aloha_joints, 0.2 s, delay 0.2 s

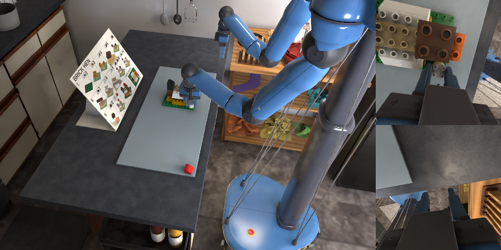R joints 41 9 104 0 -113 -41, 383 -481 999, 0 -1 -100, 0 -100 1, 41. L joints -32 19 81 12 -92 -58, 481 -88 954, 0 -24 -97, -100 2 0, 30. Torso joints 820. Base. Camera 310 1002 1910, 12 -70 -71, -98 -19 2
[-0.556, 0.334, 1.407, 0.209, -1.612, -1.016, 0.32, 0.715, 0.163, 1.812, -0.006, -1.972, -0.720, 0.44, 0.820, 0.000, 0.000, 0.000]

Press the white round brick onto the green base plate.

[-0.558, 0.336, 1.370, 0.209, -1.579, -1.024, 0.00, 0.715, 0.164, 1.808, -0.006, -1.971, -0.719, 0.44, 0.820, 0.000, 0.000, 0.000]
